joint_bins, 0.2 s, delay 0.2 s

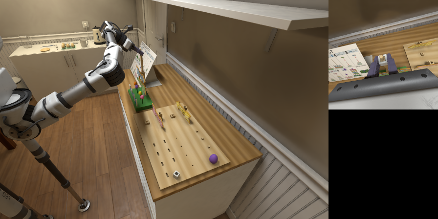R joints -1 109 -79 84 57 -97 -100, 787 392 1171, 77 1 -64, 1 -100 0, 21. Torso joints 622. Base. Camera 561 -578 1498, 29 73 -62, 93 -37 1

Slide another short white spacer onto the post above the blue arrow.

131 126 112 138 128 138 143 0 128 128 128 128
